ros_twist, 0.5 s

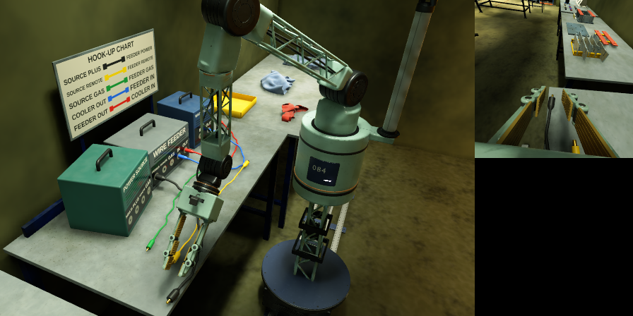R 806 -300 126, 71 -3 -70, -4 -100 0, 46. Base. Camera 1450 152 1006, -78 -32 -53, -41 91 4

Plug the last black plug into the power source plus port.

twist: {linear: {x: 0.006, y: 0.001, z: -0.050}, angular: {x: 0.00, y: 0.00, z: -0.02}}
gripper: {position: 0.046}
cmd_vel: {linear: {x: 0.001, y: 0.000}, angular: {z: 0.001}}
